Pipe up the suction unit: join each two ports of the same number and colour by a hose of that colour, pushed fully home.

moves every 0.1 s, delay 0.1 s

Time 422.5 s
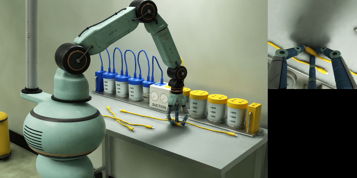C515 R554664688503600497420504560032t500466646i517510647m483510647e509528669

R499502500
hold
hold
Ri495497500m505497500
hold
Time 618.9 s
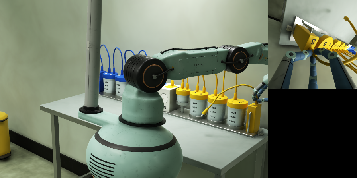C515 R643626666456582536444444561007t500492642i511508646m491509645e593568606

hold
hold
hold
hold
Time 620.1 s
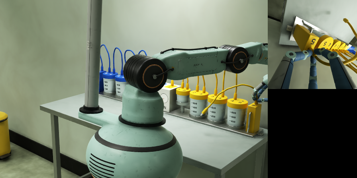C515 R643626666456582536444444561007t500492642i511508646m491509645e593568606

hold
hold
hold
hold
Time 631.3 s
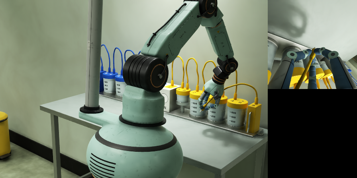C515 R585639678470591529423459550008t500490645i512507645m490506646e562517619

hold
hold
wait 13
R504491495499502497500
R508481490497505493500i460477458m540477457
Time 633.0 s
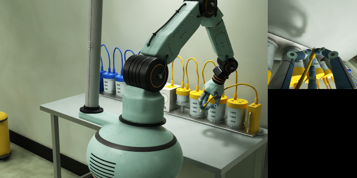C515 R585639677471591529423460550008t500490645i512507645m490506646e562516618

R511473487496507491500
R513470486496508490500
R517471486495508489500
R520474488495508489500
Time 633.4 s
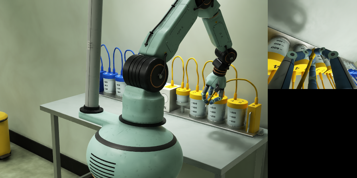C515 R591627671487596526425474560008t500490645i512507645m490506646e555505611

R525479492495508489500
R530481495495508489500
R533485498495508489500
R536487500495508489500
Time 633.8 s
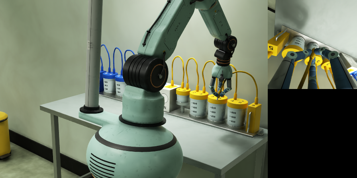C515 R603618668505598519430490571008t500490645i512507645m490506646e552502608

R537492504495508489500
R537496510495508490500
R534503517496506491500
R530508522497505493500
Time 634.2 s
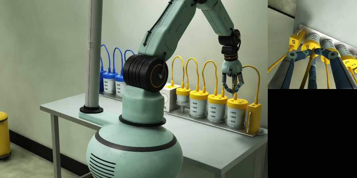C515 R619615670521597510438506578008t500490645i512507645m490506646e556507613

R523508520498504495500t500532474i460477459
R515506514499502496500
R508503507
Rt500533473i460476457m540476455
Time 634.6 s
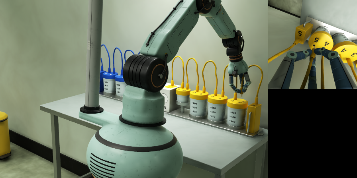C515 R628618677528596506443512581008t500491644i512507645m490507646e559515619

hold
hold
hold
R501502499500500502500
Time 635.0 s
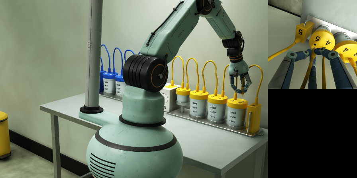C515 R629618678529596506443512581008t500491644i512507645m490507646e559515619

R502505498500500504500
R502506497500501506500
R502507497500501506500
R503507500
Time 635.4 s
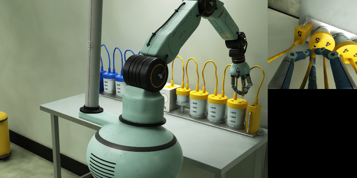C515 R629621677522597506443508581008t500491644i512507645m490507646e562517619

R503507502
R503506503
R503505504
R502505503
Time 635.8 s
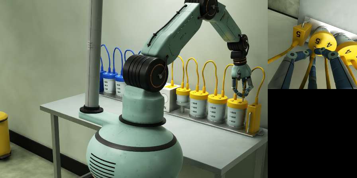C515 R630623678521598506442508581008t500491644i512507645m490507646e564520620

R502505503
hold
R501502501
hold
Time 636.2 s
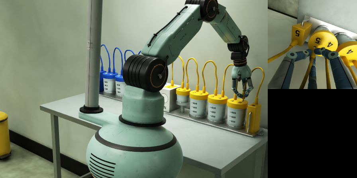C515 R631624678521598506442508581008t500491644i512507645m490506646e564521621

hold
R501498501
R501494500
R500490499
R498488498
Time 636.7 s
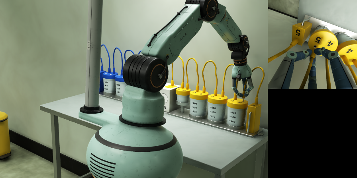C515 R631623678521598506442508581008t500491644i512507645m490507646e564520620

R498490498
R499493499
R500496499
hold
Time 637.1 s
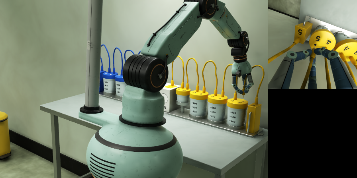C515 R630619678521598506442507581008t500491644i512507645m490507646e563518619

hold
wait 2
R499502498
R497505496500499501500
R497506496
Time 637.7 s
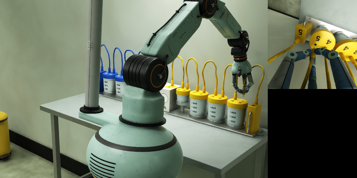C515 R630619677521598506442507581008t500491644i512507645m490507646e563517619

R497506496
R500506499
R502506503
R503506504
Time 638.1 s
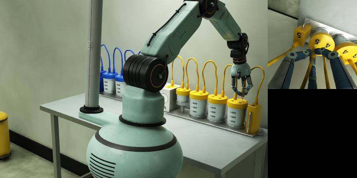C515 R629622676520598506442507581008t500491644i512507645m490507646e563518619

R503506504
R502506503
R502505503
hold
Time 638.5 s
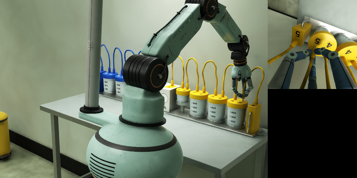C515 R630624678520598506442507581008t500491644i512507645m490507646e564521620

hold
hold
hold
hold
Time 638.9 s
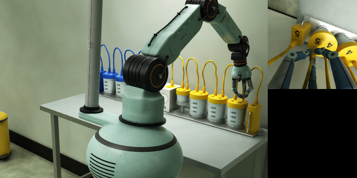C515 R630625678520598506442507581008t500491644i512507645m490507646e564521620

hold
R501502501
R502504502
hold
Ri459477456
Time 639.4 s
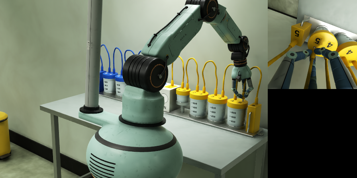C515 R630625678520598506442507581008t500491644i512507645m490507646e564522621

hold
hold
R500505500
R499507499
R499507499
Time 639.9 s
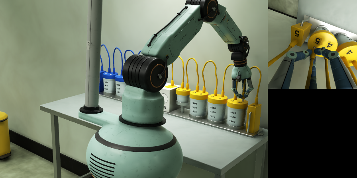C515 R630625678520598506442507581007t500491644i512507645m490507646e564521621

R499507499
hold
hold
hold
